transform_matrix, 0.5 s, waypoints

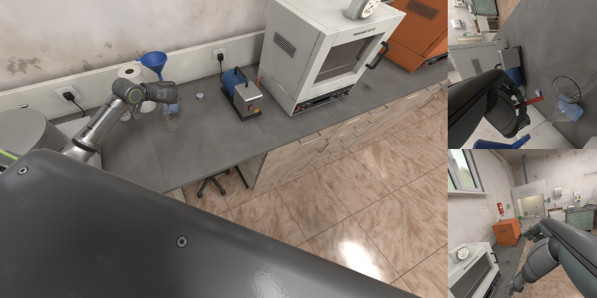R 613 -431 603, 72 33 -61, 59 -76 29, 114, tips 18 -13 147, 25 124 148, 5 125 149, -15 125 145, -33 123 122. L 648 500 173, 69 44 -57, -39 89 23, 0, tips 21 -43 128, 23 -66 130, 7 -54 74, -12 -51 66, -26 -50 60. Camera 120 24 752, 50 19 -85, 36 -93 0
right matrix: 0.364 0.587 0.724 0.613 0.565 -0.756 0.329 -0.431 0.740 0.289 -0.607 0.603; gripper: 0.114; thumb: 0.018 -0.013 0.147; index: 0.025 0.124 0.148; middle: 0.005 0.125 0.149; ring: -0.015 0.125 0.145; little: -0.033 0.123 0.122
left matrix: -0.606 -0.389 0.694 0.648 -0.064 0.893 0.445 0.500 -0.793 0.225 -0.566 0.173; gripper: 0.000; thumb: 0.021 -0.043 0.128; index: 0.023 -0.066 0.130; middle: 0.007 -0.054 0.074; ring: -0.012 -0.051 0.066; little: -0.026 -0.050 0.060

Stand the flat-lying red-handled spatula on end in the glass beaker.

right matrix: 0.363 0.587 0.724 0.613 0.565 -0.756 0.329 -0.431 0.741 0.290 -0.606 0.603
left matrix: -0.606 -0.391 0.693 0.643 -0.070 0.894 0.443 0.501 -0.793 0.220 -0.569 0.105; thumb: 0.022 -0.047 0.126; index: 0.023 -0.061 0.127; middle: 0.007 -0.053 0.075; little: -0.025 -0.049 0.061
